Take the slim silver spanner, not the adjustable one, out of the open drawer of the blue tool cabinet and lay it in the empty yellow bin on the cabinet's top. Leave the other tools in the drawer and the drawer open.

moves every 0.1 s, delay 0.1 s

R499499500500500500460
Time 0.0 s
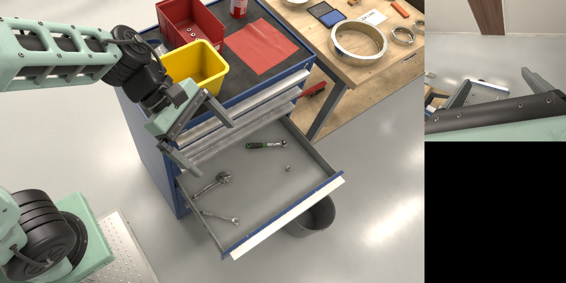C561 R506632318568562461449503414110e423549283

R500509502501499502460
R501524505502497505460
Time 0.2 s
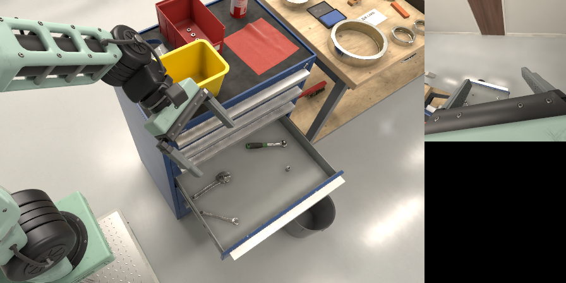C561 R506632318568562462449503414110e423549283

R503540509503496507500
R504550511504495509460
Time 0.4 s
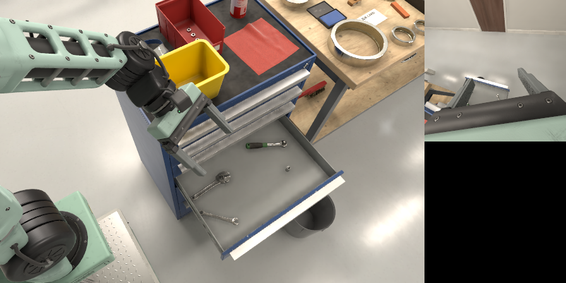C561 R507638319567566464451502413080e425549285

R505556512505495510478
R504556513504495510500
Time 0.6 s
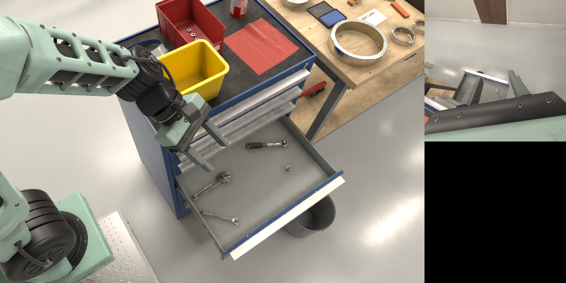C561 R508647321564569467453502412055e430550290

R504556512504494510500
R504556512504494509500
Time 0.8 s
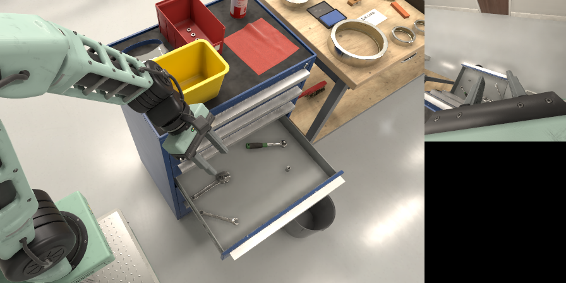C561 R509661324559576472457501410048e437551296

R504556511504495509500
R503556512503496509500
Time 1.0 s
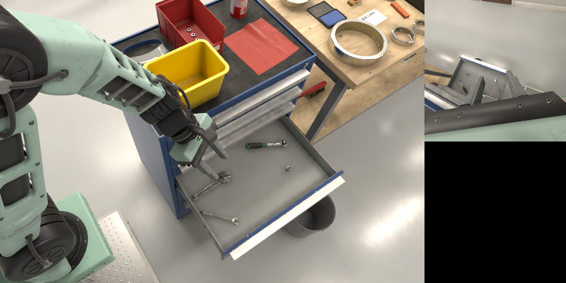C561 R510673326555580477460501408048e445554302

R503556511503496508500
R503555510503496507500
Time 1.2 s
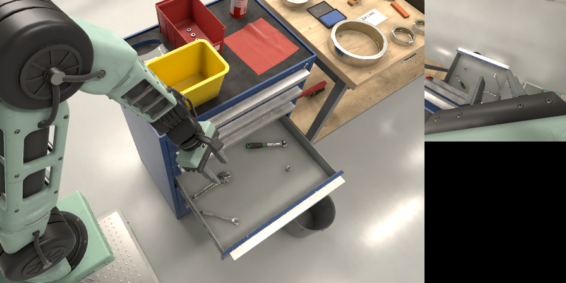C561 R511685329550584480463500407048e454558309

R502555509503496507500
R503555509502496507500
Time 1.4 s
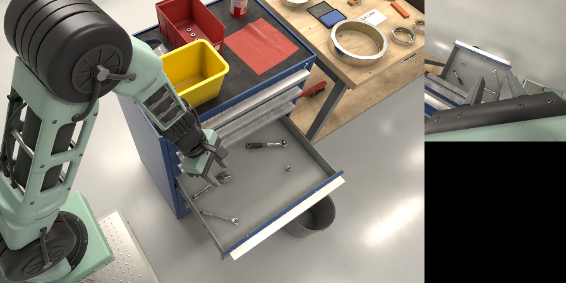C561 R512696331547587483465500406048e462564315

R503555509502497506500
R502555508502497506500e541543518
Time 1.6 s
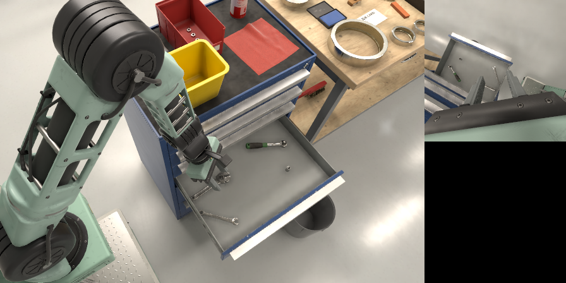C561 R513708333543589485468500405048e470572321

R502556508502497506500
R502555508502497505500
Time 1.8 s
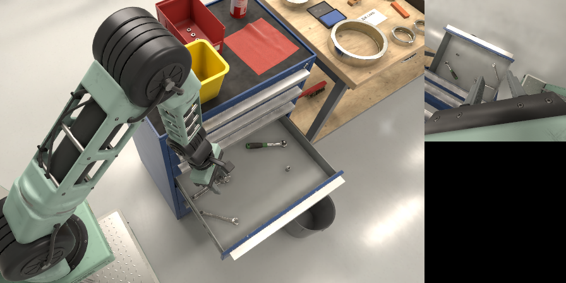C561 R514719334539591487469500405048e479580325

R502555508502498504500
R502555507502498504500
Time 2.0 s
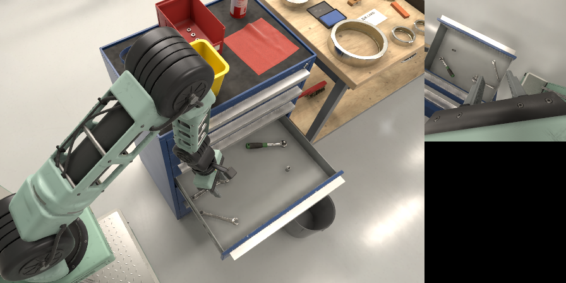C561 R514731336536593489471500404048e487590328

R502555506501498504500
R502555506501498503500
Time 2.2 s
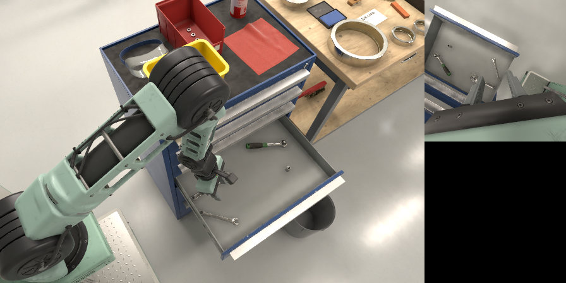C561 R515743337533594490472500404048e493601329

R502555505501498503500
R502555504
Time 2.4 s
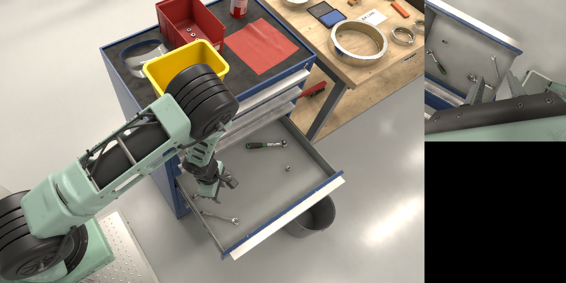C561 R516754338531595491473500404048e498612330

R501555505501499502500
R501555505
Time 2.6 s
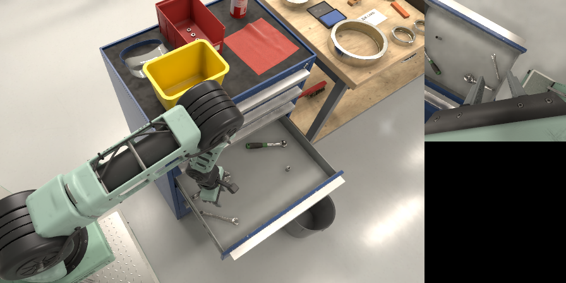C561 R516766339530595491474499403048e502623331

R501553504501499501500
R501547503
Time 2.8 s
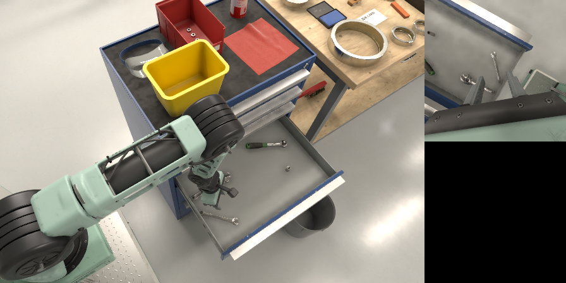C561 R517778340529595492474500403048e504634332

R500537502
R500528502500500500500
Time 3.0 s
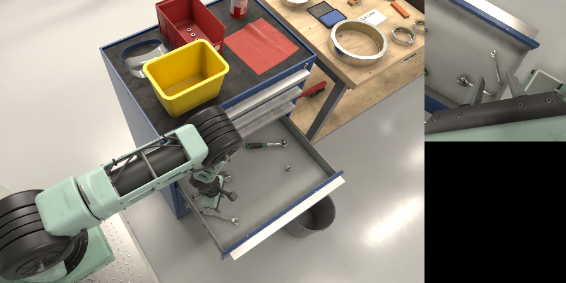C561 R517787341528596492475500403048e504644332

R500516501
hold
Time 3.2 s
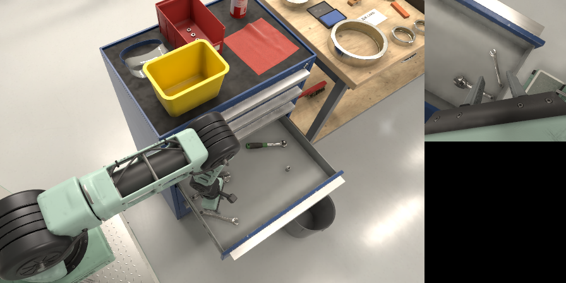C561 R517791341528596492475500403048e504651333

hold
R499499500
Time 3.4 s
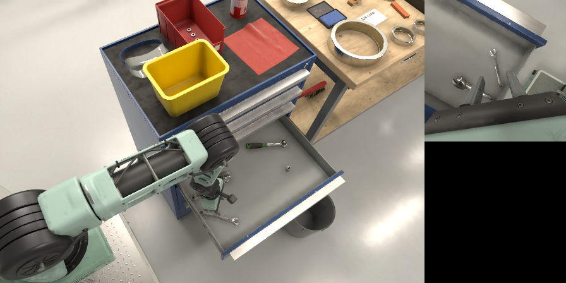C561 R517793341528596492475500403048e503653333

hold
hold
R499504500e500504500
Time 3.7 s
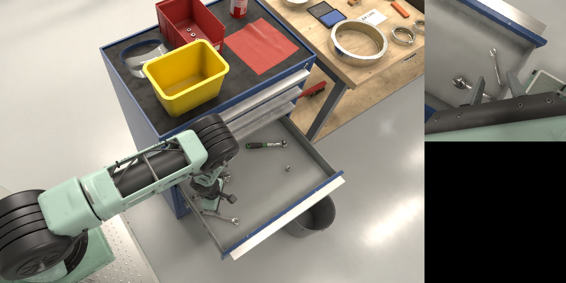C561 R517793341528596492475500403048e503653333

R499511500e500512500
R499519500e500520500
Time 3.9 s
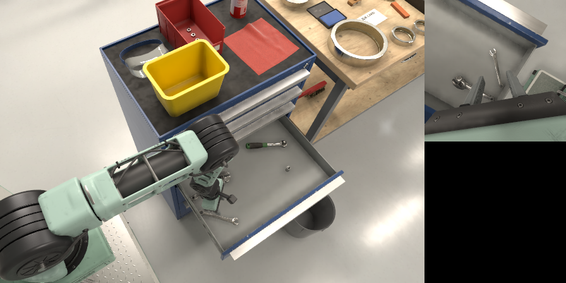C561 R517794341528596492475500403048e503653333

R499525500e500526500
R499528500e500529500
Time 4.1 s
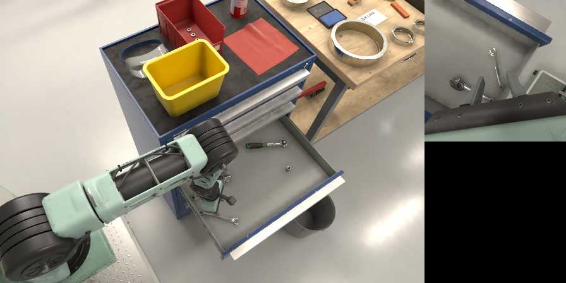C561 R517799341528596492475500403048e503657333

R499526500e500527500
R500524500e500524500
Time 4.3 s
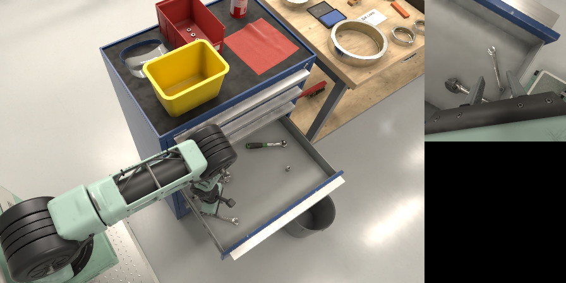C561 R517805341528596492475500403048e503664333

R500523500e500524500
R499522499e500523500
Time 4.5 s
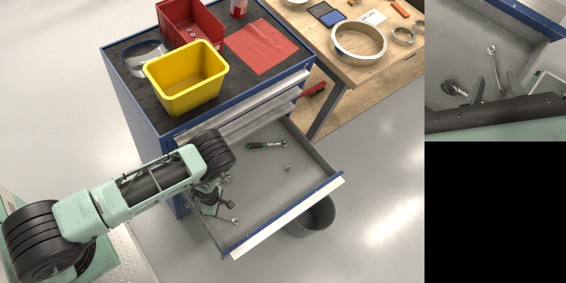C561 R517811341528596492475500403048e503669333

R499518500e500519500
R500513500e501514500
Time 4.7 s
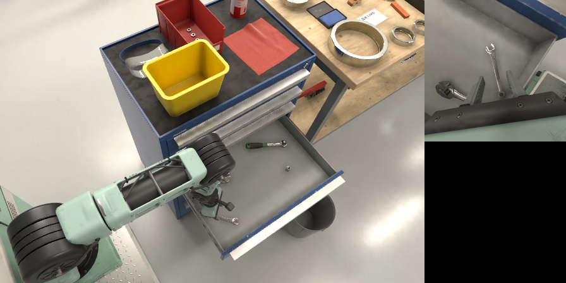C561 R517815341528596492475500403048e503674333

R500506500e501507500
Re501501499
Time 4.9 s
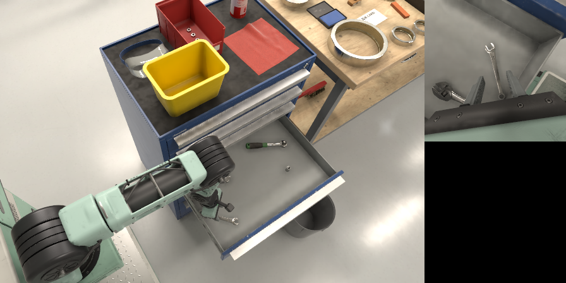C561 R517818341528596492475500403048e503677333

R499499500
hold
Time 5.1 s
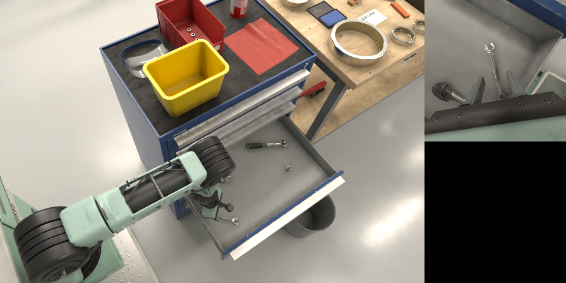C561 R517817341528596492475500403048e504677333

hold
hold
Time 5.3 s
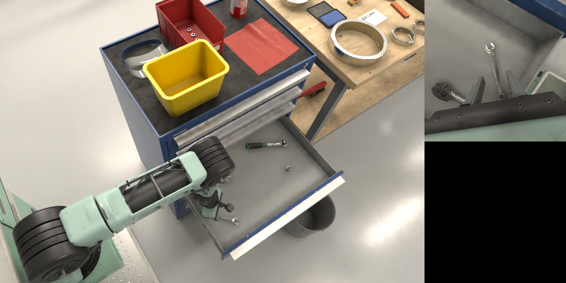C561 R517818341528596492475500403048e504677333

R504511499500500500492
R509522498
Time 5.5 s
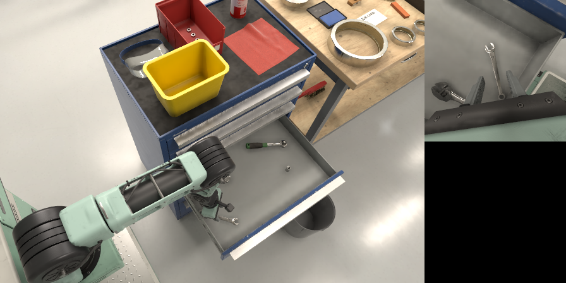C561 R517818341528596492475500403048e504677333

R511528498500499500500
R510527499
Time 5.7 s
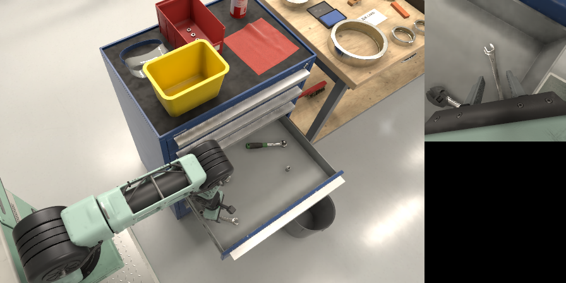C561 R520824341528596492475500403048e503682333

R507521498
R505515499
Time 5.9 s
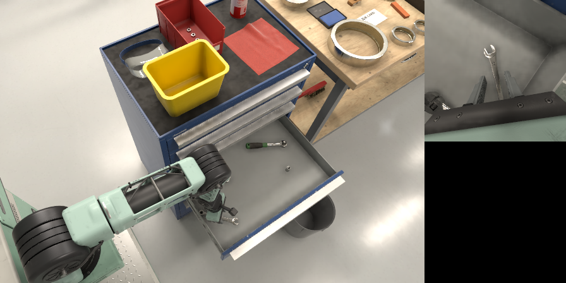C561 R522829340528596492476499403040e502687333

R503509500
R502506500
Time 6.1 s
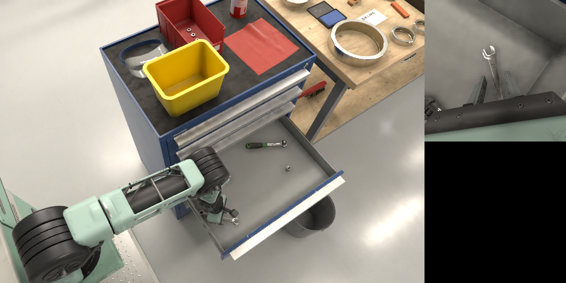C561 R523832340528596493476500403040e501691332

R500503499
hold
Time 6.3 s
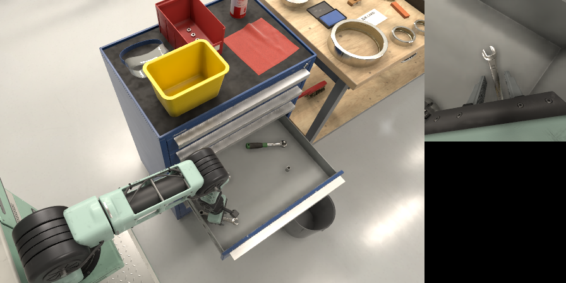C561 R523833340528596493476500403040e501693333

hold
R499500499500500500460
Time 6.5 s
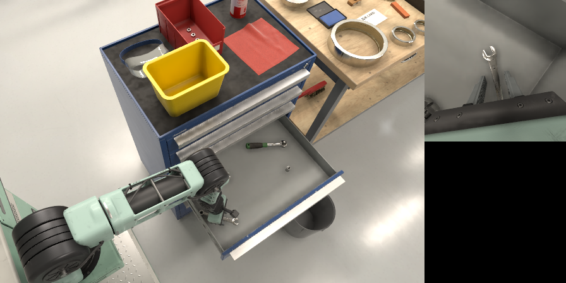C561 R523833340528596493476500403040e501693332

hold
hold
hold
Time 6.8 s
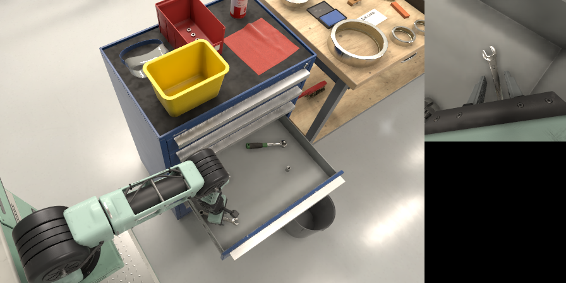C561 R523833340528596493476500403040e501693332

hold
R500500500
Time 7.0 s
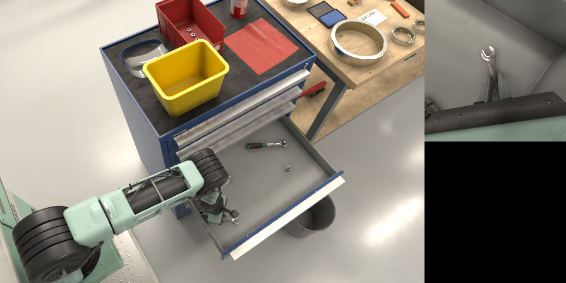C561 R523833340528596493476500403013e501693332

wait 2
R501491501
R502480502
R506465504
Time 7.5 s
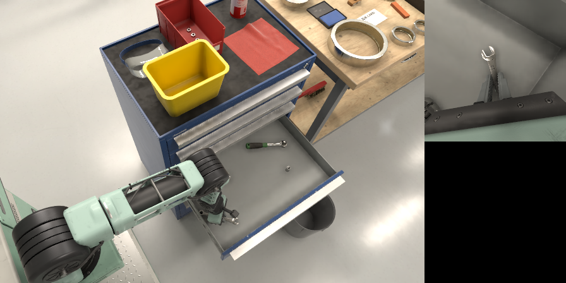C561 R523832340528596493476500403013e501692332

R508454505
R509446506500500499500
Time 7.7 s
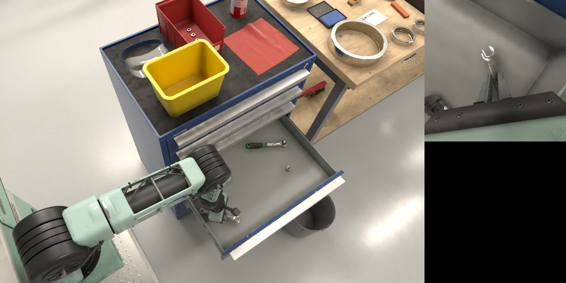C561 R524826341528596493476500403013e502686333

R507443505
R505443504499501498500
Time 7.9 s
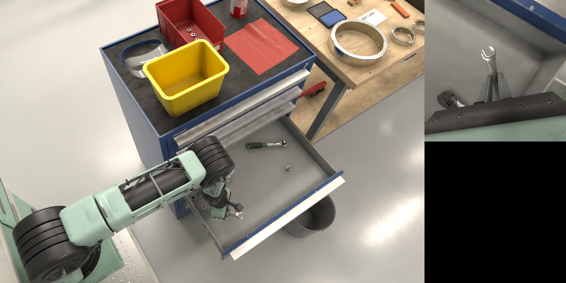C561 R526815342529596493476500403013e503675333

R504443503499501497500
R503442502499501497500
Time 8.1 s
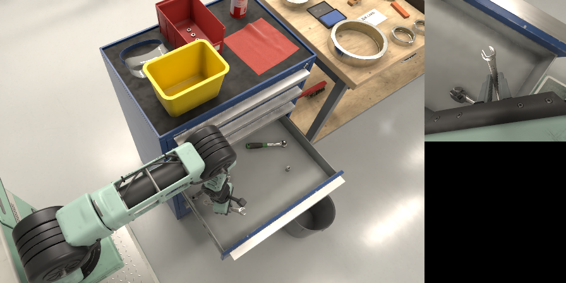C561 R528804343530595493475500403013e503664334

R504442502499501497500e481447508
R503443503499500497500
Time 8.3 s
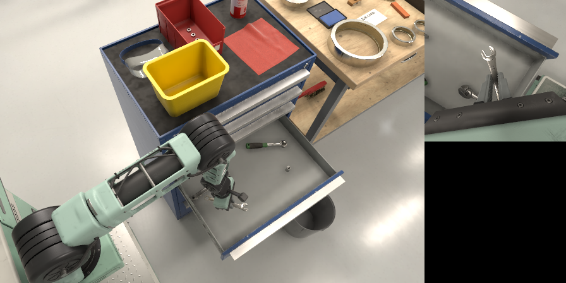C561 R528792343532594492475500403013e501653335

R502442504499500497500
R501442503499501497500
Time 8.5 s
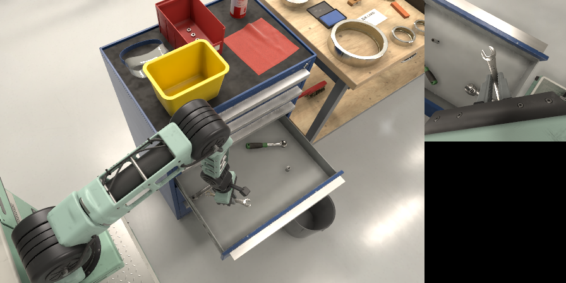C561 R529780344534594492475500403013e496642337

R500442505499501497500
R499444507499499498500
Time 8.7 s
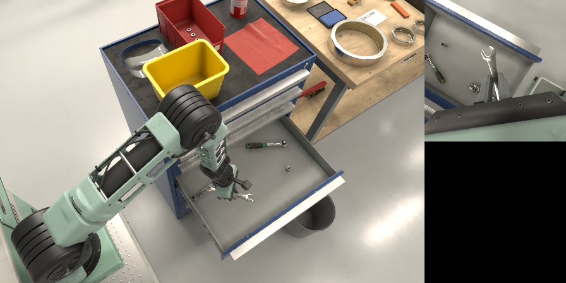C561 R530769345536593491474501403013e491631338

R498444508499497500500
R496444509500495501500
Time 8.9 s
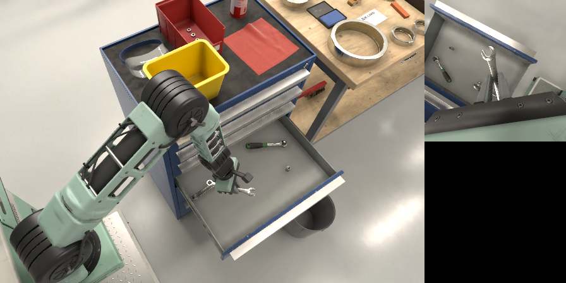C561 R530757346537592491475500403013e484622338

R495444510500495501500
R494444512500494501500
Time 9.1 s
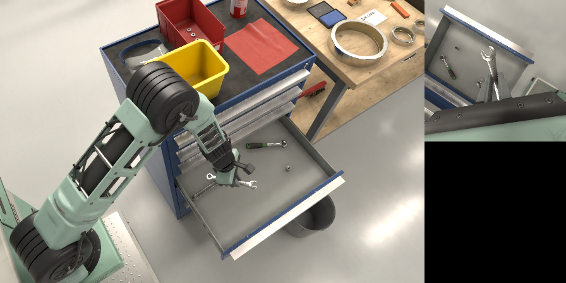C561 R529746348537592492478500403013e480613333

R493444513500494501500
R493444513500494501500
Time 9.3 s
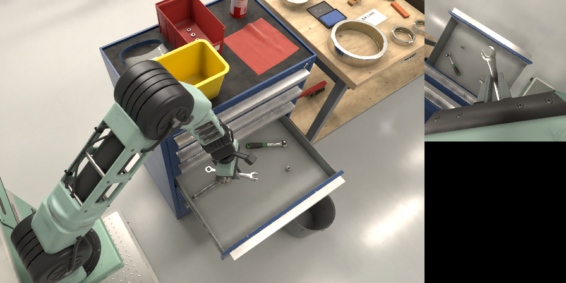C561 R528735351537593493481500402013e478605325

R493444513500495502500
R493444514500494502500
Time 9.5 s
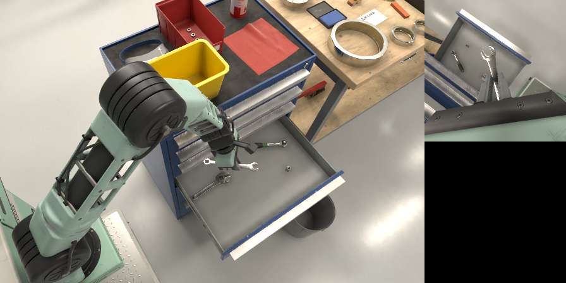C561 R527723353537593495486500401013e475598318

R492444514500494501500
R491445516500494501500
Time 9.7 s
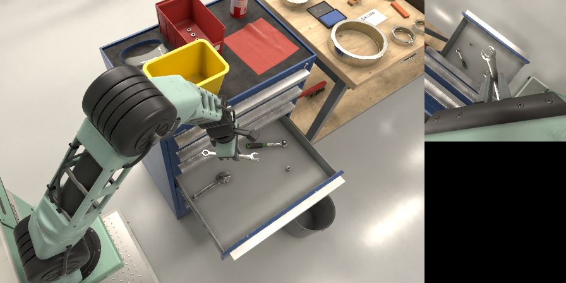C561 R526712356535593496489500401013e472593312

R489447519500494501500
R487450524500493502500
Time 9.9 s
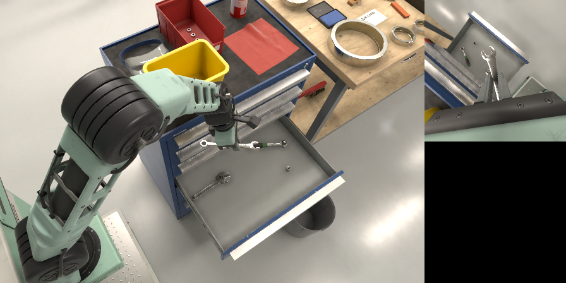C561 R525704358535593497493500400013e468589307

R483453529500492502500
R480458534500490502500
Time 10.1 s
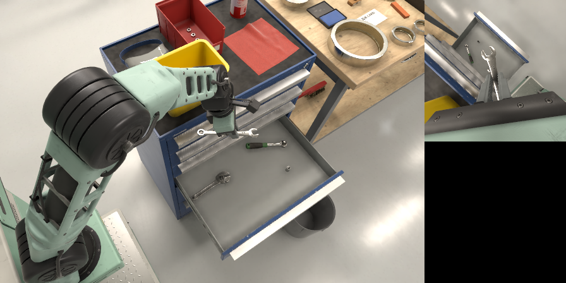C561 R522691364534594500499500400013e465587305

R477464539500487501500
R475472543500485501500
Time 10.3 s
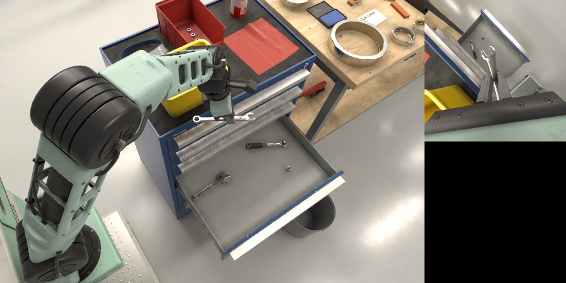C561 R518682371533595502505500400013e462585305

R473479546500485501500
R470487549500485501500
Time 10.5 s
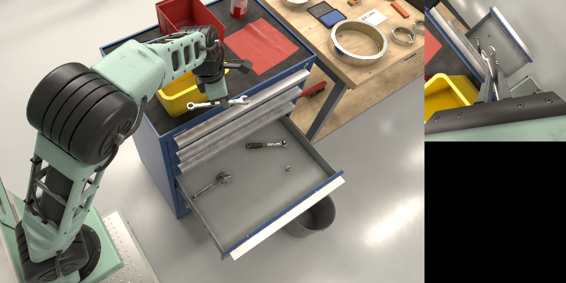C561 R514676379532595505516500401013e462585306

R469493550500485501500
R470499550500485501500
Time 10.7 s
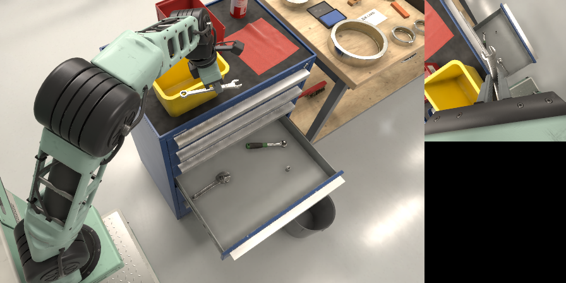C561 R508673390530595508526500404013e462587310

R470502549500485501500
R472504545500486500500e508518528
